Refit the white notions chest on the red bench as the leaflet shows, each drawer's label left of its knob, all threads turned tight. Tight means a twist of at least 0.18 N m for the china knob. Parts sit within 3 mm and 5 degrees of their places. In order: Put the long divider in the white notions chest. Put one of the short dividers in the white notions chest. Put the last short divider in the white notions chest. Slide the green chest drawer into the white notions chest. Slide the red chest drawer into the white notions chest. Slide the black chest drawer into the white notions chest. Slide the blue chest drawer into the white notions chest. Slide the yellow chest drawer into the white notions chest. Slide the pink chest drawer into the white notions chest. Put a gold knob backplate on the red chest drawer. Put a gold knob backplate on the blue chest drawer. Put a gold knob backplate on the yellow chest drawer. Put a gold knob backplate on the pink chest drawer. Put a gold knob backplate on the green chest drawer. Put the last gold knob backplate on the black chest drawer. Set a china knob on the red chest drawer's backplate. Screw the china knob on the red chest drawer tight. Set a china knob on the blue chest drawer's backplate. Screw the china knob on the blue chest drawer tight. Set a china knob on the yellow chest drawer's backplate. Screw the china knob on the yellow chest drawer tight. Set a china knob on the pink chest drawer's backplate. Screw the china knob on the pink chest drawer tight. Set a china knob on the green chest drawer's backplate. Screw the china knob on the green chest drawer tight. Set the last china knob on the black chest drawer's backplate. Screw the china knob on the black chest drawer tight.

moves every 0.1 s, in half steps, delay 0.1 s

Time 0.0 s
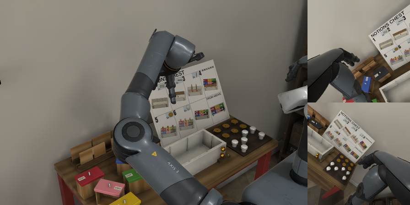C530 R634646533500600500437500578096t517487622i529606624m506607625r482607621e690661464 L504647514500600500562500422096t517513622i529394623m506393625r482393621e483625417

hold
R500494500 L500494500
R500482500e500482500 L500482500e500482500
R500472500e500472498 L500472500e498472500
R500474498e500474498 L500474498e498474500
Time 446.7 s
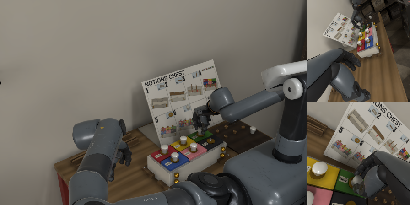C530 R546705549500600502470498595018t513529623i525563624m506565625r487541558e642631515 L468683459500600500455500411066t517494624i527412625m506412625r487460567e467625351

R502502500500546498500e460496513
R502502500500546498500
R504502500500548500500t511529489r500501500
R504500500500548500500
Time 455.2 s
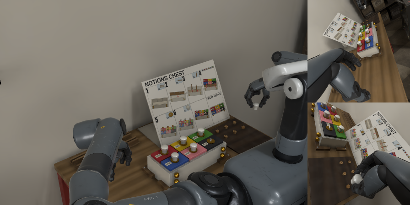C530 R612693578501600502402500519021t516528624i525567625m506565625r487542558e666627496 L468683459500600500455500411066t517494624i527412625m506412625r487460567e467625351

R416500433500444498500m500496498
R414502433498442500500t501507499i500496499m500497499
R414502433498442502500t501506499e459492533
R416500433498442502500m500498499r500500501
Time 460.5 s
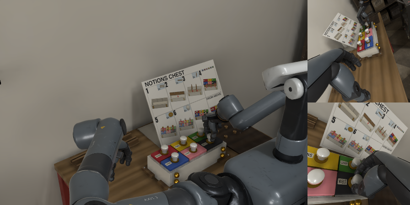C530 R555706537499600501493499600021t516528624i525566625m506565624r486543556e642625513 L468683459500600500455500411066t517494624i527412625m506412625r487460567e467625351

R500500502500598498500
R502502502500598498500
R500502502500584498500e434506510
R500500500500548498500
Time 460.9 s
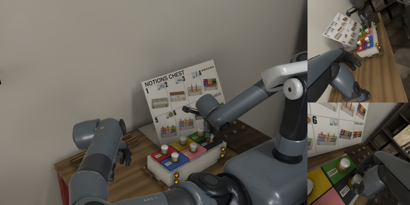C530 R555705538498600502561500579021t516528624i525566625m506564624r486543556e624625518 L468683459500600500455500411066t517494624i527412625m506412625r487460567e467625351

R500500500500516498500
hold
Rt503507499i500497499m500498499
R500500502500498500500t502504500i500498500m500499500
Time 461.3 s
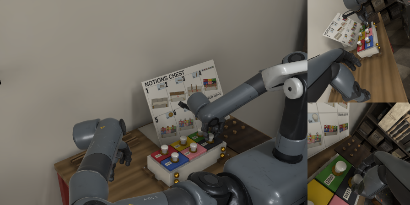C530 R555705538499600502577499564021t517528624i525566625m506564624r486543556e618625518 L468683459500600500455500411066t517494624i527412625m506412625r487460567e467625351

R500500502500492500500t500501500i500499500m500499500
R502498500500480500500t499500500i500501500m500501500
R502496500500456500500t500499500i500501500m500502500
R500496500500432500500t500498500i500502500m500503500e552490492
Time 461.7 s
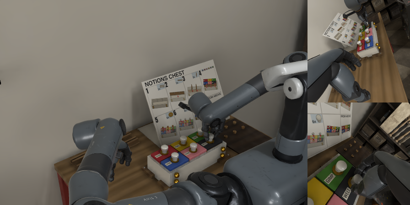C530 R555705538500600502572499570023t517526624i525567625m506565624r486543556e620625518 L468683459500600500455500411066t517494624i527412625m506412625r487460567e467625351

R500498498500412500500t500497500i500503500m500503500 L502500500
R502500498500400500500i500502500
R502500498500394500500r500499502e601504471
R502500498500394500500t500500499m500501500r500499505
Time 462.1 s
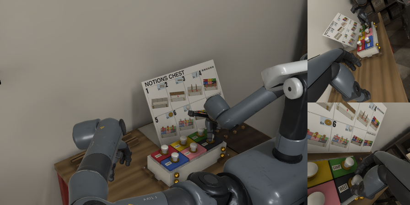C530 R555705538500600502517498599029t517524624i526569625m506568624r486543556e635624515 L468683459500600500455500411066t517494624i527412625m506412625r487460567e467625351

R502500498500394502500r500499505
R502500500498398502500r500499505
R502498500500406500500r500499505
R500500500500412500500r500499504e525488477
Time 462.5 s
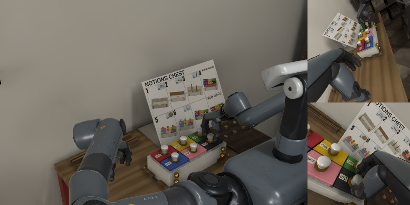C530 R555705537501600502442499581029t517524623i526570625m506569624r487541562e654626507 L468683459500600500455500411066t517494624i527412625m506412625r487460567e467625351

R500500502498424502500r500499503
R500498502498436502500
R502500502500440500500r500500501
R502500502502440500500
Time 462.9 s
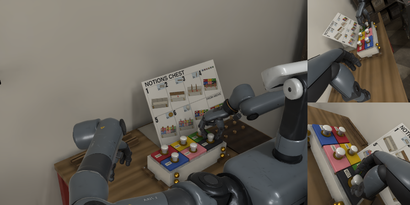C530 R555705537500600501406499535029t517524623i526570625m506569624r487540566e657623503 L468683459500600500455500411066t517494624i527412625m506412625r487460567e467625351

R500500502500440500500e486510516
R498500498500438500500e485528522
R500500498498434500500e481536525
R500498500500420498500
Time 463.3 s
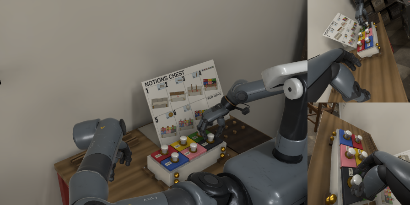C530 R556705538500600503400500491029t517524623i526570625m506569624r487540567e654625506 L468683459500600500455500411066t517494624i527412625m506412625r487460567e467625351

R502500500500406498500
R500500498500396500500
R500500500498396500500
R500500500498430498500
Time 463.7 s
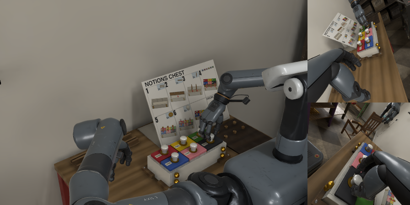C530 R556705538499600503428501431029t517524623i526570625m506569624r487540567e643632514 L468683459500600500455500411066t517494624i527412625m506412625r487460567e467625351

R500502500500472498500
hold
hold
hold
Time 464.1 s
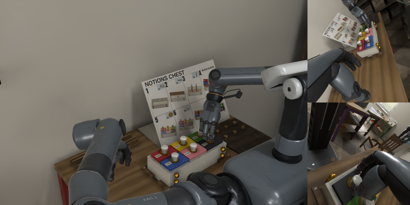C530 R556705538499600502454501411029t517524623i526570625m506569624r487540567e636635518 L468683459500600500455500411066t517494624i527412625m506412625r487460567e467625351

hold
Rt500503500i500495499m500496500
Rt500504500i499494499
Ri500495500m500496500
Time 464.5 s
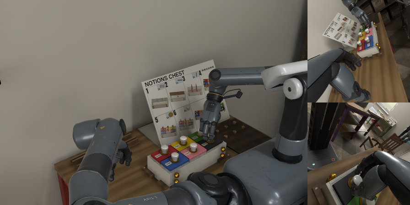C530 R556705538500600502453501411028t517524623i525569625m506568624r487540567e636635518 L468683459500600500455500411066t517494624i527412625m506412625r487460567e467625351

Rt500499500i500497500m500496500
Rt501500500i500501500m500500501
Rt501505499i500499499m500499499r500500499
Rt501508499m500499499r500500497
Rt500506499
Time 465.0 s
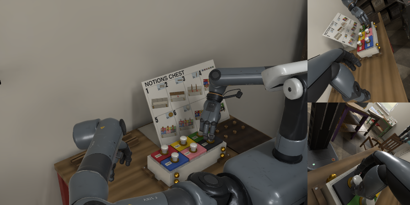C530 R556705538500600502453502412023t517526623i525565624m506565624r487540566e636635518 L468683459500600500455500411066t517494624i527412625m506412625r487460567e467625351

R500500500500510500500i500498500m500498499r500500497
R500500500500536500500i500497500r500500497
R502500498500564500500m500497499r500500497
R502500498500582500500i500497499r500500497e563476470
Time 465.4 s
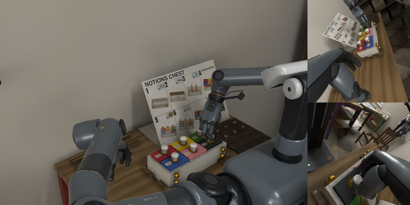C530 R556705538500600502438502422022t516527623i525565625m506565624r487540562e638634517 L468683459500600500455500411066t517494624i527412625m506412625r487460567e467625351

R502500500500590500500t501505499i500497499r500501498
R502500500502592500500t502506499i500496499m500496499r500501498
R500502500502588500500r500501498
R500500500500578502500r500501498
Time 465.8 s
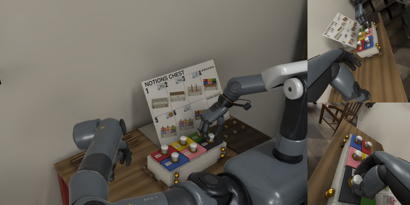C530 R556705538501600502403502477021t516528623i525565624m506565624r487541559e652629509 L468683459500600500455500411066t517494624i527412625m506412625r487460567e467625351

R500500500500570502500t501506499r500501498
R500502500500566502500
R500500500500566502500r500501499
R498500500500566502500
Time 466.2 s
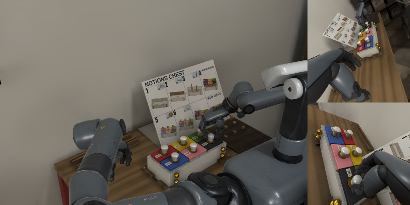C530 R556705538500600502404500530021t516527623i525565624m506565624r486542557e658628504 L468683459500600500455500411066t517494624i527412625m506412625r487460567e467625351

R498500500502572500500
R498500500502584500500
R498500500500592502500
R498500500500596502500
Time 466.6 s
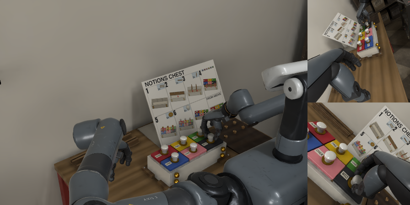C530 R556705537501600502436499577021t516527623i525565624m506565624r486543557e658631506 L468683459500600500455500411066t517494624i527412625m506412625r487460567e467625351

R498500502500598500500
R498500502500596500500e417510543
R500500500500596498500
R500500500500598498500e405498531
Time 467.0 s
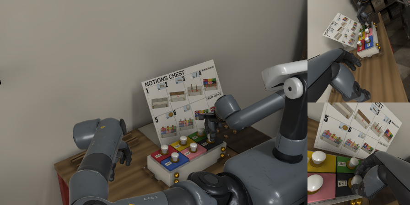C530 R555705538499600501504499600021t516527623i525565624m506565624r486543557e645634514 L468683459500600500455500411066t517494624i527412625m506412625r487460567e467625351

R498500502500596498500
R498500502500596498500e417506517
R500500500500582498500e430494508
R500500498498544498500
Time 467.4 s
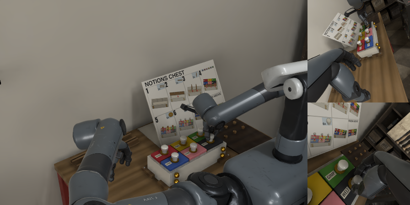C530 R555705538499600502569499573021t516527623i525564624m506564624r486543557e626635520 L468683459500600500455500411066t517494624i527412625m506412625r487460567e467625351

hold
R500500500500502500500
hold
hold
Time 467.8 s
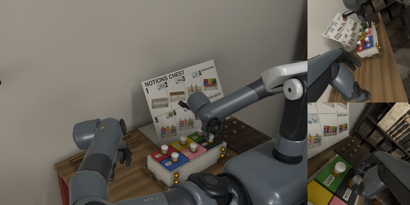C530 R555705538500600502577499564021t516527623i525564624m506564624r486543557e621634520 L468683459500600500455500411066t517494624i527412625m506412625r487460567e467625351

R500500500498494500500t501504499i500498499m500498499
R500500500500482500500t500501500i500499500m500499500
R502500500500460500500t500499500i500501500m500501500
R502500498500436500500t500498500i500502500m500502500
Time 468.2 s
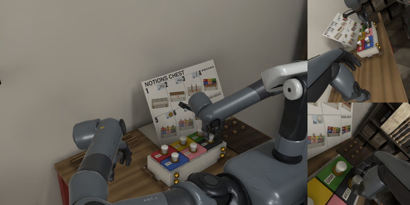C530 R555705538500600502570499571022t516526624i525565624m506565624r486543557e623634520 L468683459500600500455500411066t517494624i527412625m506412625r487460567e467625351

R502500498500414500500t500498500i500502500m500503500e570490486
R502500498500402500500t500498500i500502500
R500500498500396500500m500502500
R500500498500396500500i500502500m500502500r500499504e595494461
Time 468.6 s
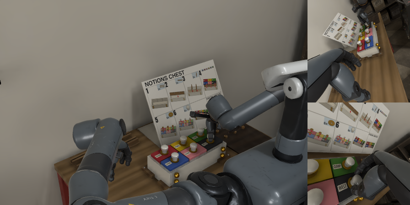C530 R555705538501600502511498599027t516524624i525568624m506567624r486543557e637632517 L468683459500600500455500411066t517494624i527412625m506412625r487460567e467625351

R502500500500394502500r500499505
R502500500498396502500r500499505
R502498500500406500500r500499505
R500498502500416502500r500499504e529480473
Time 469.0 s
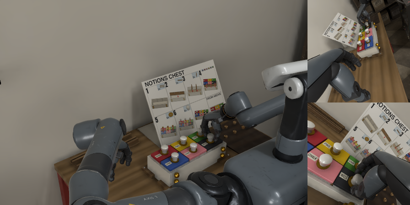C530 R556705537501600502437499578029t516524624i526569624m506569624r487542562e655631508 L469683459500600500455500411066t517494624i527412625m506412625r487460567e467625351

R498500502498422502500r500499503
R500498502498430500500
R502498502500436500500r500499501
R502498502500436500500
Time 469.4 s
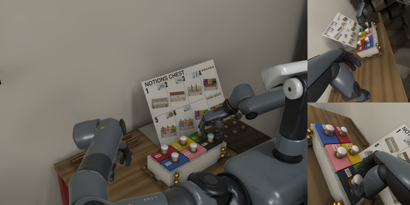C530 R556705537501600502405500532029t516524624i526569624m506569624r487541565e659627504 L468683459500600500455500411066t517494624i527412625m506412625r487460567e467625351

R500500502500436500500r500500501
R498500500500434500500e477516521
R500500498500432500500e477532525
R502500498498418500500
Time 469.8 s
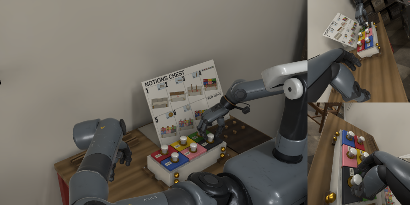C530 R556705538500600503401501484029t516524624i526569624m506569624r487540566e655628507 L468683459500600500455500411066t517494624i527412625m506412625r487460567e467625351

R500498500498404498500
R498498500500396498500
R500502500500398500500
R500502500498434500500e443514522
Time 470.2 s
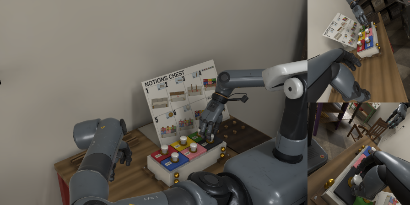C530 R556705538500600503436502423029t516524624i526569624m506569624r487540567e643635515 L468683459500600500455500411066t517494624i527412625m506412625r487460567e467625351

R502500500500474498500
hold
hold
hold
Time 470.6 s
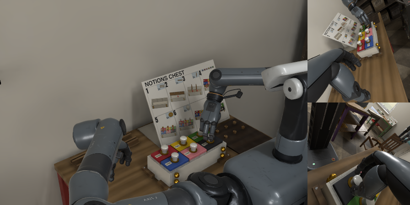C530 R556705538500600502453502411029t516524624i526569624m506569624r487540567e636637518 L468683459500600500455500411066t517494624i527412625m506412625r487460567e467625351

hold
Rt500505500i500496500m500495500
hold
Rt500505500i500496500m500495500
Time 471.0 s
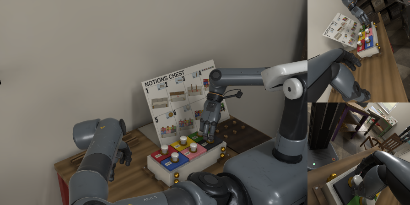C530 R556705538500600502453502412025t516526624i525567625m506567625r487540567e636637518 L468683459500600500455500411066t517494624i527412625m506412625r487460567e467625351

Rt501500500i500495500m500501500
Rt501503499i500499500m500499499
Rt501507498i500498499m500496498r500500498
Ri500499499m500497499r500500497
Ri500498499
R500500498500514500500t500505499r500500497
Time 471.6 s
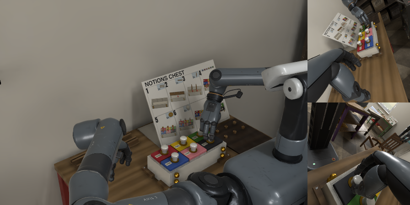C530 R556705538500600502453502412022t517528623i525566624m506566624r487540565e636637518 L468683459500600500455500411066t517494624i527412625m506412625r487460567e467625351

R498502498500540500500m500497499r500500497
R500502500500564500500
R502502500500582500500r500501498
R500502500500590500500t500506499i500497500r500501498e563472464
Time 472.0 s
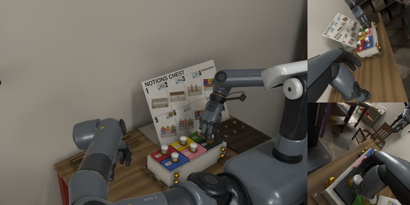C530 R556705538501600502431502428022t516528623i525566624m506566624r487540561e643635515 L468683459500600500455500411066t517494624i527412625m506412625r487460567e467625351

R500502500500592500500t501507499m500496499r500501498
R502502500500586502500i500496499r500501498
R500502502500578502500r500501498
R500502502500570500500m500495499r500501498
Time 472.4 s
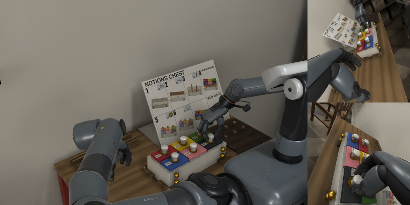C530 R556705538501600502401501487022t516528623i525566625m506566624r487542559e655630507 L468683459500600500455500411066t517494624i527412625m506412625r487460567e467625351

R500502500502566500500
R498502500502566502500
R498502500500568502500
R500502500500576500500
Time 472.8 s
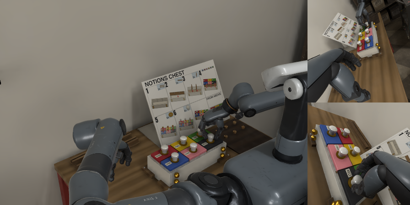C530 R556705538501600502407500537021t516528624i525565624m506566625r486543557e660630504 L468683459500600500455500411066t517494624i527412625m506412625r487460567e467625351

R500502500500586500500
R498502500500594500500
R498502502500598500500
R500502502502598500500
